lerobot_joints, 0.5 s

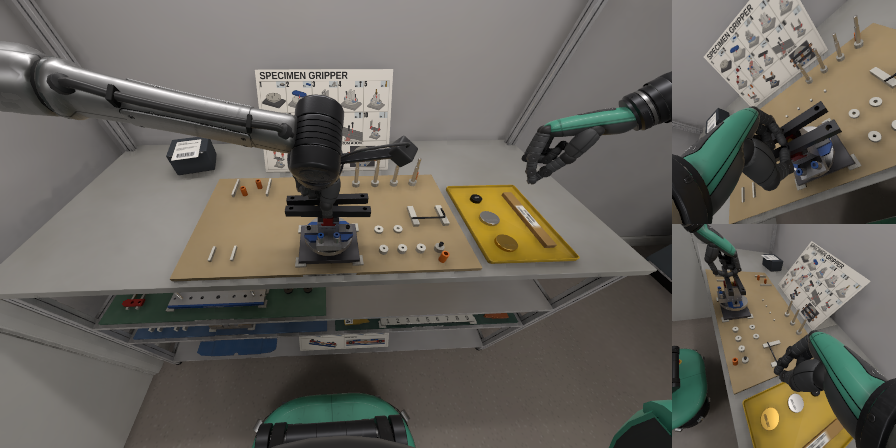R joints 126 79 -113 80 133 -79 -40, 475 -398 203, -24 24 -94, 71 70 0, 0, tips 9 47 123, 22 48 123, 6 44 68, -10 41 60, -21 40 54. L joints 121 25 -107 117 68 -78 98, 462 -4 151, 0 2 -100, -100 -5 0, 0, tips 18 -35 106, 19 -55 107, 6 -43 71, -10 -40 63, -21 -39 57. Torso joints 229. Base. Head -3 40. Camera 146 -5 457, 67 -4 -74, -5 -100 1
{"right_j1.pos": 125.5, "right_j2.pos": 79.0, "right_j3.pos": -113.1, "right_j4.pos": 80.4, "right_j5.pos": 133.1, "right_j6.pos": -79.4, "right_j7.pos": -39.6, "right_grip.pos": 0, "right_thumb_x.pos": 9.3, "right_thumb_y.pos": 46.5, "right_thumb_z.pos": 123.0, "right_index_x.pos": 22.1, "right_index_y.pos": 47.6, "right_index_z.pos": 122.9, "right_middle_x.pos": 6.1, "right_middle_y.pos": 44.3, "right_middle_z.pos": 67.8, "right_ring_x.pos": -9.9, "right_ring_y.pos": 41.4, "right_ring_z.pos": 60.3, "right_little_x.pos": -21.1, "right_little_y.pos": 40.4, "right_little_z.pos": 54.3, "left_j1.pos": 121.1, "left_j2.pos": 25.0, "left_j3.pos": -107.3, "left_j4.pos": 116.7, "left_j5.pos": 67.8, "left_j6.pos": -78.4, "left_j7.pos": 98.4, "left_grip.pos": 0, "left_thumb_x.pos": 17.6, "left_thumb_y.pos": -35.4, "left_thumb_z.pos": 106.0, "left_index_x.pos": 19.3, "left_index_y.pos": -54.7, "left_index_z.pos": 107.5, "left_middle_x.pos": 6.4, "left_middle_y.pos": -43.4, "left_middle_z.pos": 71.2, "left_ring_x.pos": -9.9, "left_ring_y.pos": -40.3, "left_ring_z.pos": 63.3, "left_little_x.pos": -21.4, "left_little_y.pos": -39.3, "left_little_z.pos": 57.3, "t1.pos": 228.6, "forward.pos": 0.0, "left.pos": 0.0, "turn_left.pos": 0.0, "pan.pos": -3.0, "tilt.pos": 39.9}

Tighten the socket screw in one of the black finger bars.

{"right_j1.pos": 125.7, "right_j2.pos": 79.0, "right_j3.pos": -113.0, "right_j4.pos": 80.5, "right_j5.pos": 133.0, "right_j6.pos": -79.5, "right_j7.pos": -39.4, "right_grip.pos": 0, "right_thumb_x.pos": 11.4, "right_thumb_y.pos": 46.5, "right_thumb_z.pos": 123.7, "right_index_x.pos": 21.8, "right_index_y.pos": 47.8, "right_index_z.pos": 123.0, "right_middle_x.pos": 6.2, "right_middle_y.pos": 43.9, "right_middle_z.pos": 67.1, "right_ring_x.pos": -10.0, "right_ring_y.pos": 41.3, "right_ring_z.pos": 60.4, "right_little_x.pos": -21.2, "right_little_y.pos": 40.4, "right_little_z.pos": 54.3, "left_j1.pos": 116.6, "left_j2.pos": 39.4, "left_j3.pos": -105.9, "left_j4.pos": 114.8, "left_j5.pos": 84.0, "left_j6.pos": -46.9, "left_j7.pos": 28.6, "left_grip.pos": 0, "left_thumb_x.pos": 17.7, "left_thumb_y.pos": -38.4, "left_thumb_z.pos": 104.8, "left_index_x.pos": 19.8, "left_index_y.pos": -51.7, "left_index_z.pos": 106.2, "left_middle_x.pos": 6.3, "left_middle_y.pos": -43.3, "left_middle_z.pos": 71.5, "left_ring_x.pos": -10.0, "left_ring_y.pos": -40.6, "left_ring_z.pos": 63.6, "left_little_x.pos": -21.1, "left_little_y.pos": -39.3, "left_little_z.pos": 57.8, "t1.pos": 227.6, "forward.pos": -0.2, "left.pos": 0.0, "turn_left.pos": 0.0, "pan.pos": -3.0, "tilt.pos": 39.8}
